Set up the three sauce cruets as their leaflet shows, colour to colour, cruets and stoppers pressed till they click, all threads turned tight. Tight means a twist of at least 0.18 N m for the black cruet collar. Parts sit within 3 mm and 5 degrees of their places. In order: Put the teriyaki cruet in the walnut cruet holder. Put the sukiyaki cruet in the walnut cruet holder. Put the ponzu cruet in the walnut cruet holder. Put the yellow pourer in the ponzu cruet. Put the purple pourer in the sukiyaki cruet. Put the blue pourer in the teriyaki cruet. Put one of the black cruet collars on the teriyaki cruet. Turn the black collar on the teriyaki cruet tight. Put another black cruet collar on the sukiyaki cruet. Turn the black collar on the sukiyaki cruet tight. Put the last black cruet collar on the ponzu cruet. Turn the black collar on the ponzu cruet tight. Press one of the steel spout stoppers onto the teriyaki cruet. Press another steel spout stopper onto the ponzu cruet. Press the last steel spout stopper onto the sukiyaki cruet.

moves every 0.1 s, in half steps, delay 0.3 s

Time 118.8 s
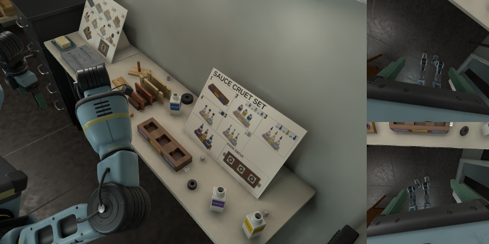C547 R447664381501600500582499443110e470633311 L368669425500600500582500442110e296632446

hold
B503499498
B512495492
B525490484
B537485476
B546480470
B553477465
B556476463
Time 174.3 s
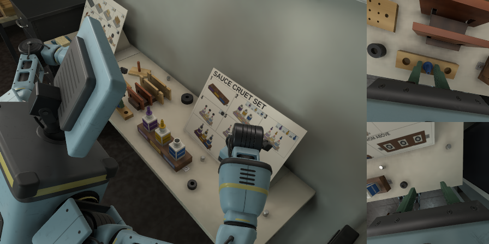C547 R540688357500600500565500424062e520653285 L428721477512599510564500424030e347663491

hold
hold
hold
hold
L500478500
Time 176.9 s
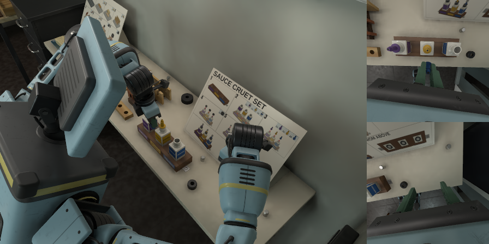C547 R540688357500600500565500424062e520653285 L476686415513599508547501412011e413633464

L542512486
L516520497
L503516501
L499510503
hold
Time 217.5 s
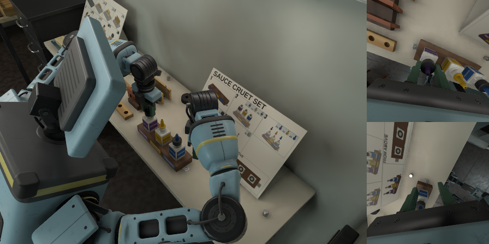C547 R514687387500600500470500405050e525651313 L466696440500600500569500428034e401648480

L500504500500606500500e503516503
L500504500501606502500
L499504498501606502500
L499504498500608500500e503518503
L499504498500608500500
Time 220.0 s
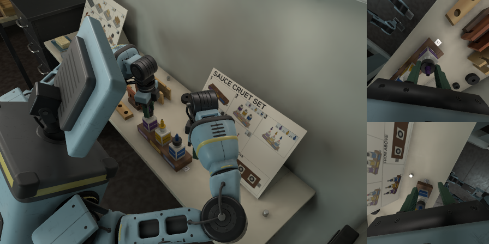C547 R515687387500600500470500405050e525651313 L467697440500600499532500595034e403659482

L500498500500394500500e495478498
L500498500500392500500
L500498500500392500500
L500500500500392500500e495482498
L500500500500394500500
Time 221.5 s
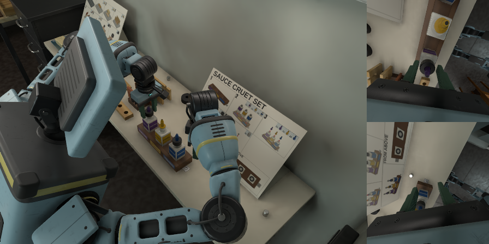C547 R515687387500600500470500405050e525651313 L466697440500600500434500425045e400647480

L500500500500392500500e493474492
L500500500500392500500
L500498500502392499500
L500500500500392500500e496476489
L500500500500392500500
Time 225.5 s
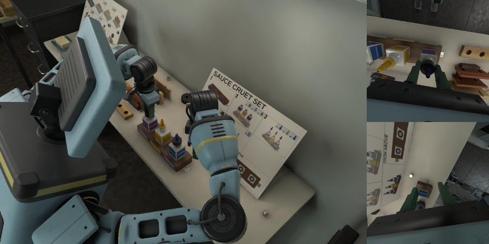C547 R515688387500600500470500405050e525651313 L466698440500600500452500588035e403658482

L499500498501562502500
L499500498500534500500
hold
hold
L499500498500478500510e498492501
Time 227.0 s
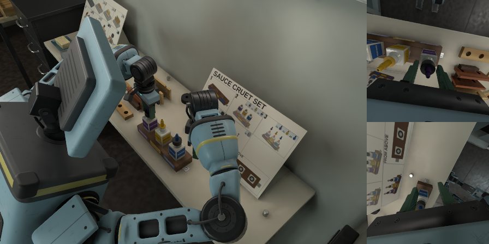C547 R515687388500600500470500405050e525651313 L466697440500600500433500574045e403657482

L500500500500392500500
L500500500500390500500e495482498
L500500500500388500500
L500498500500390500500e498480494
L500500500500390500500
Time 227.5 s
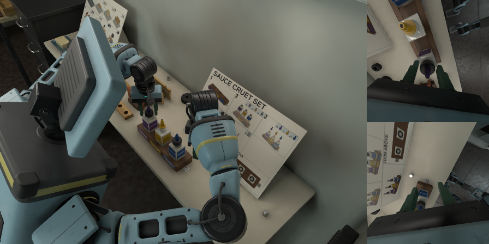C547 R515687387500600500470500405050e525651313 L466698440500600500402500482045e402653481

L500500500500392500500e494480496
L500500500500392500500
L500498500500392500500e495476493
L500500500500390500500
L500500500499390498500
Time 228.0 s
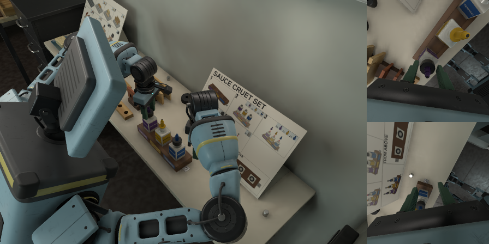C547 R515688387500600500470500405050e525651313 L466698440500600500466500406045e400648480

L500500500499390498500e495480493
L501500502500390500500
L500500500500392500500e496474489
L500500500500392500500
L500498500500390500500e494474489
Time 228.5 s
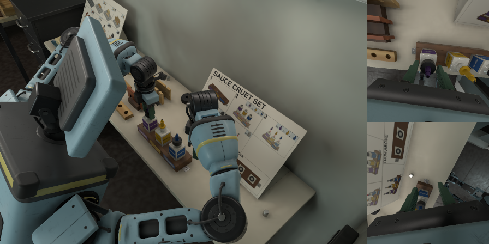C547 R515688388500600500470500405050e525651313 L466698440500600500563500422045e399642478

L500500500500390500500
L500500500500396500500e495472487
L500500500500414500500
L500498500499442498477
L500500500500488500500
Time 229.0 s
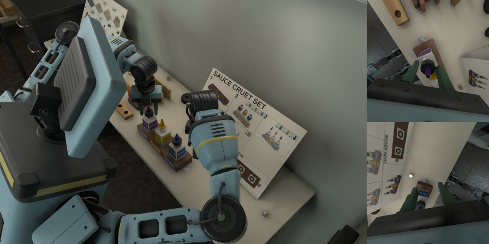C547 R515687388500600500470500405050e525651313 L466698440500600500599500513045e398636475

L500500500500536500500
L498500501500574500500e501516508
L498502501500600500500
L500502500500610500500
L500502500500612500500e506524511
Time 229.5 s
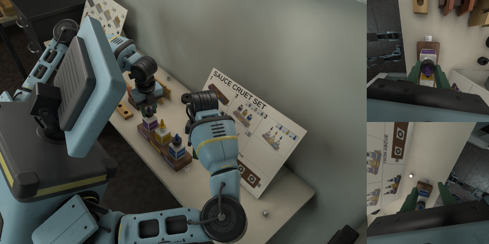C547 R515688388500600500470500405050e525651313 L466698440500600500590500544035e398634474

L500502500500610500500
L499502498500610500500
L498502501500608500500e505524509
L497502499500610500500
L497502499500610500500e506522506
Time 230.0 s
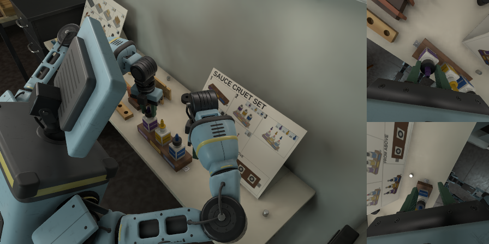C547 R515687387500600500470500405050e525651313 L467698440500600500586500449035e399640477

L499502498501610502500
L499502498501610502500e506518504
L497502499500610500500
L497502499500610500500e504520505
L497502499501610502500
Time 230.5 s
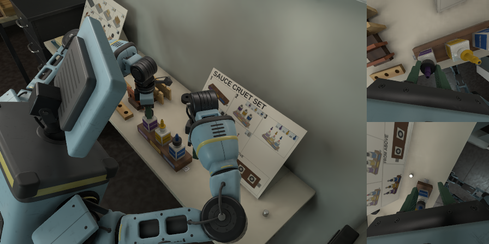C547 R515687388500600500470500405050e525651313 L467698440500600500501500400035e400647480

L499502498500610500500e505516502
L499502498500610500500
L499502498500612500500
L497502499500612500500e503516503
L497502499500610500500
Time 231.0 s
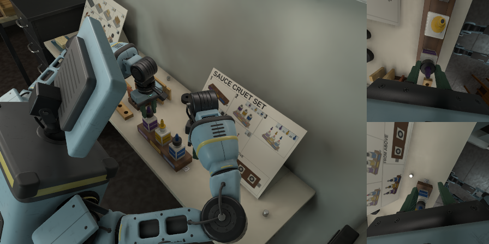C547 R515688388500600500470500405050e525651313 L467698440500600500416500446035e401651481

L499502498500608500500
L499502498500610500500e506514500
L499502498500612500500
L499502498500610500500
L499502498500610500500e503512501
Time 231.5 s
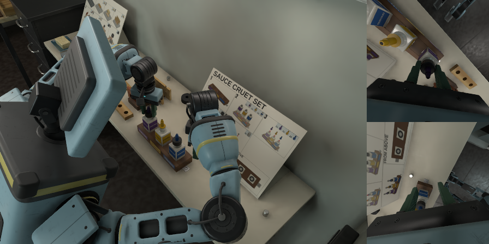C547 R515688388500600500470500405050e525651313 L467698440500600500411500545035e402656482

L499502498500610500500
L499502498500606500500
L499502498500588500500
L499502498500562500500e503502501
L499502498500534500500
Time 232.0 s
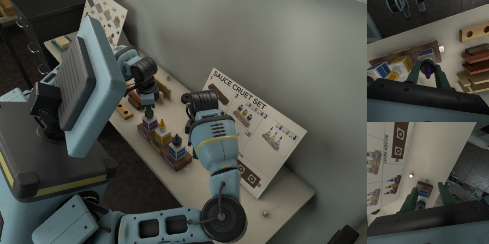C547 R515687388500600500470500405050e525651313 L467698440500600500492500600035e403660482

hold
hold
L499502498500476500510
L499502498500450500500
L500500500500424500500
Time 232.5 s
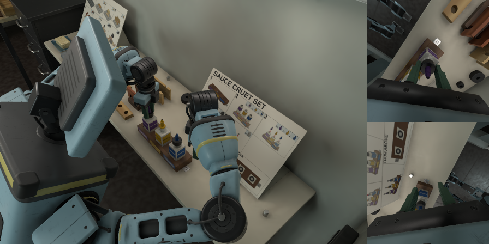C547 R515688388500600500470500405050e525651313 L467698440500600500540500591035e404661482

L500500500500402500500e496486499
L500500500500392500500
L500498500500392500500e494484500
L500500500500390500500
L501498502500390500500e497480497
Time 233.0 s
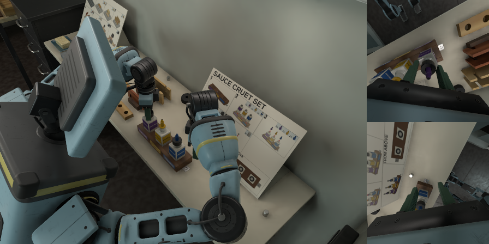C547 R515687387500600500470500405050e525651313 L466699440500600500488500599045e403660482

L500500500500390500500
L500500500500390500500
L500500500500390500500e497482497
L500500500500390500500
L498500501500390500500
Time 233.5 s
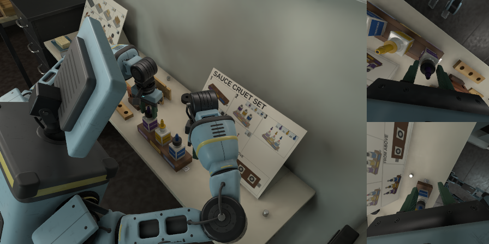C547 R515687387500600500470500405050e525651313 L466698440500600500409500541045e402656481

L500500500500390500500e497484497
L500498500500390500500
L500498500500390500500e494478496
L500502500500390500500
L500500500500390500500
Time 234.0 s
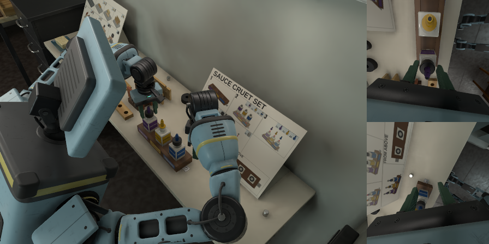C547 R515687388500600500470500405050e525651313 L466699440500600500418500443045e401652481

L500500500500390500500e495476493
L500500500500390500500
L500498500500390500500
L500500500500392500500e495480493
L501500502500390500500
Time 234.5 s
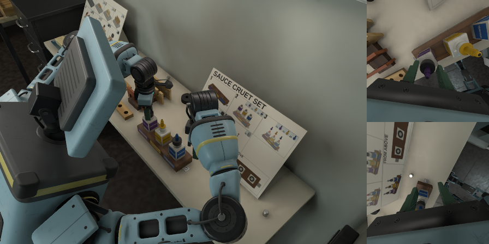C547 R515687388500600500470500405050e525651313 L466699440500600500506500400045e400646479

L500500500499388498500e495476491
L500498500499390498500
L500500500500392500500e496474489
L500500500500390500500
L500498500500394500500
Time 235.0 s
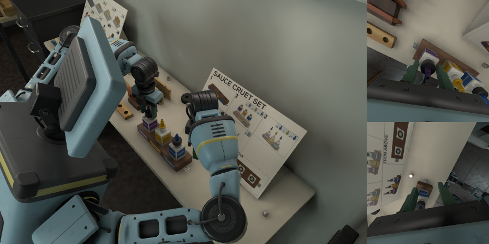C547 R515687387500600500470500405050e525651313 L466698440500600500589500454045e399640477

L500500500500412500500e496478489
L500500500500442500477
L500500500500490500500
L500500500500534500500
L500500500500568500500
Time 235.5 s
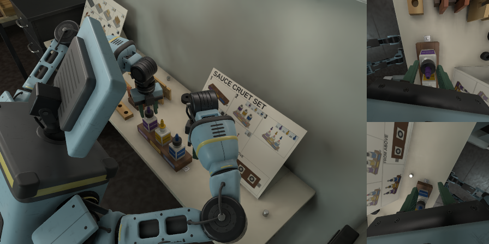C547 R515688388500600500470500405050e525651313 L466698440500600500589500546045e398634475

L500502500500588500500e501518510
L500502500500596500500
L499502498500596500500
L499502498500596500500e505522509
L499502498500594500500
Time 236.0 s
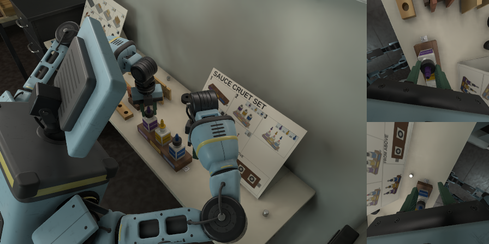C547 R515687388500600500470500405050e525651313 L466698440500600500599500513034e398637476

L497502499500594500500
L497502499500596500500e503520508
L497502499500596500500
L497502499500596500500e504516505
L497502499501594502500
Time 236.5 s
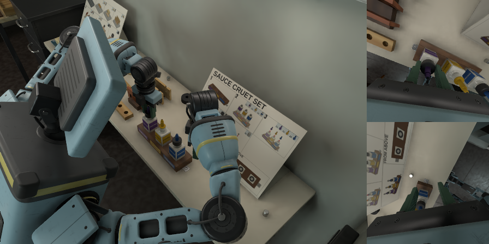C547 R515688388500600500470500405050e525651313 L467698440500600500573500431034e399643478

L497502499501596502500
L497502499501596502500e502518506
L500502500500594500500
L499502498500580500500
L499502498501564502500
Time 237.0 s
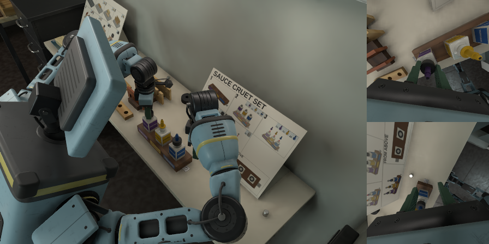C547 R515688388500600500470500405050e525651313 L466699440500600500492500400035e400648480

L499500498501538502500e504502499
hold
hold
hold
L501500497500520500500
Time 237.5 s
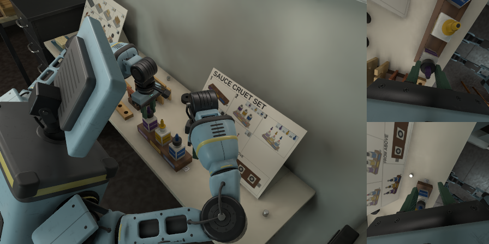C547 R515687388500600500470500405050e525651313 L466699440500600500436500423035e401651481

L501500497500538500500
L499500498500528500500
L497500499500510500500
hold
hold
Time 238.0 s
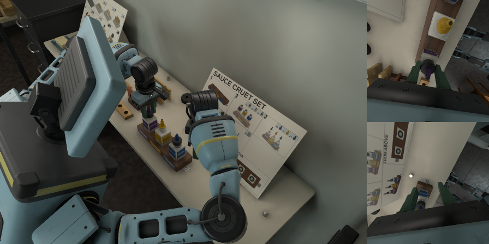C547 R515687388500600500470500405050e525651313 L467699440500600500426500433035e401651481

L499500498500502500516
hold
hold
hold
hold
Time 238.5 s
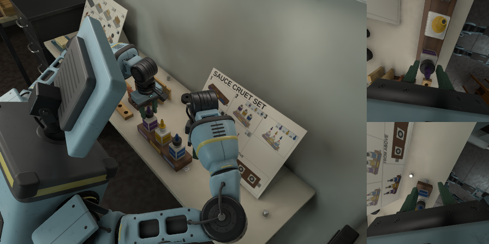C547 R515687387500600500470500405050e525651313 L466699440500600500422500437050e402652481

hold
R515500482 L499474503
R530500464 L501446502e497468491
R545500446 L510422503497496499500
R551500440 L521418512497492497500
R545500448 L545456533491484493500
R530502464 L569504552487478488503
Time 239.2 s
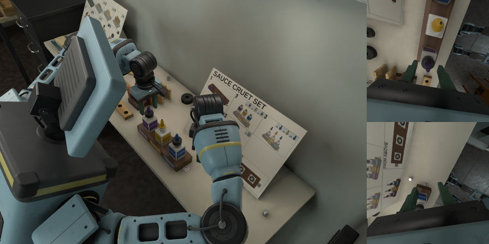C547 R519687383500600500470500405050e525652309 L467691440500600500423500437050e401649480

R516502484 L579536563486474484500e514528504
R507500495 L581546563488474483500
L581548561488474483500
L580546559490474482500
L583546562491472480500
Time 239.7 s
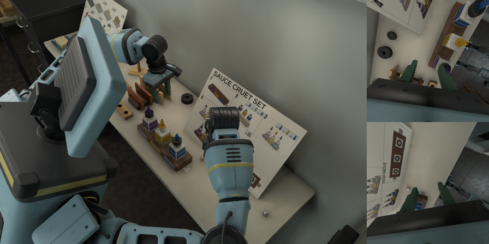C547 R527688372500600500470500405050e525656298 L482687452511599491435500424053e404648478

L582548560491474480500e530536489
L578554560492474482500e531534485
Re499496496 L572560553494476483500
L552570541497484486500
L531574523499490490500
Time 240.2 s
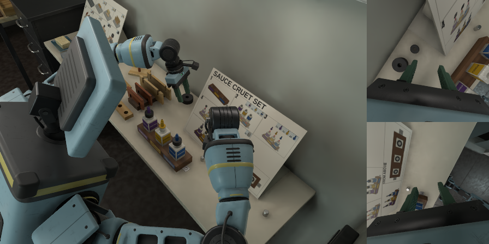C547 R527687372500600500470500405050e525655298 L504699467529595485455499411053e411659477

L514562510
L503538503
L500518500
L500512500
hold
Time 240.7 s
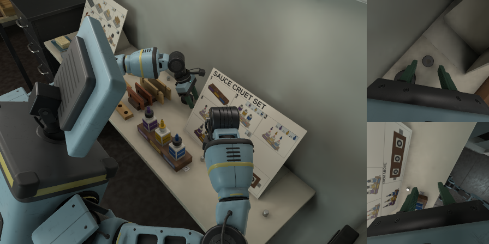C547 R527688372500600499470499405050e525655298 L514716475538591486466500406053e417669474

hold
hold
L507516495
L513532494
L514538493
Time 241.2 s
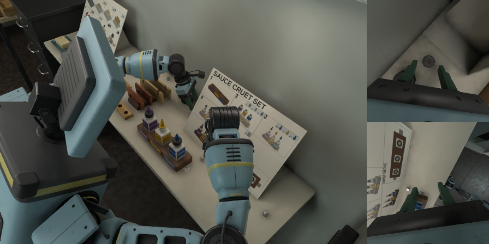C547 R528687372500600500470500405050e525655298 L514718475538591486466500406053e416671474

L513530495
L509516495
hold
hold
L498502501500500500469
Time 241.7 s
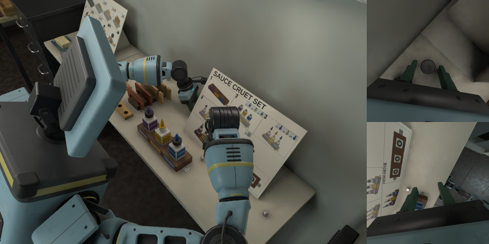C547 R528688372500600500470499405050e525655298 L517725473538591486466500406053e419675472

hold
L500500500
hold
hold
hold
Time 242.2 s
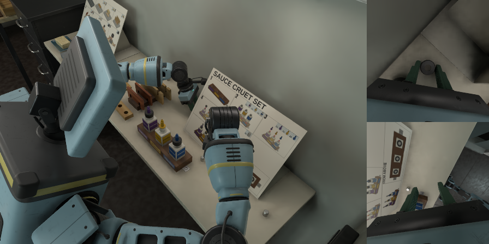C547 R527687372500600500470500405050e525655298 L517725473538591486466500406035e419675472

L500472500
L500440500
L500410500e501448496
L499396498
L494388494500498500500
L485398482500496500500
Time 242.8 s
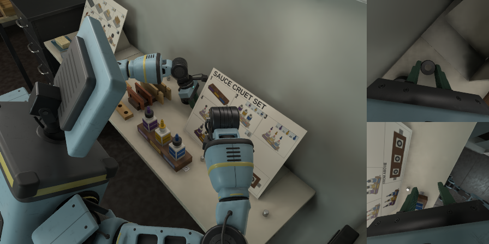C547 R528688372500600499470499405050e525655298 L517719473538591486466500406034e420672472

L467426465500492500500
L449460446500488500500e447468535
L436480433498486501500e439474538
L429488423498484501500e442478533
L427490417498482501500e447474525
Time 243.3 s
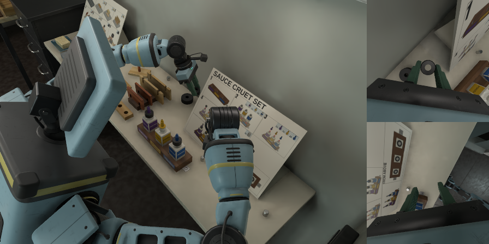C547 R528687372500600500470500405050e525655298 L513693469539591488469501405034e416658473

L427488413498478501500e457470515
L432486416498470501500e473466503
L445484422499464503500e488460491
L460480429498462501500e504454480
L472482438500462500500
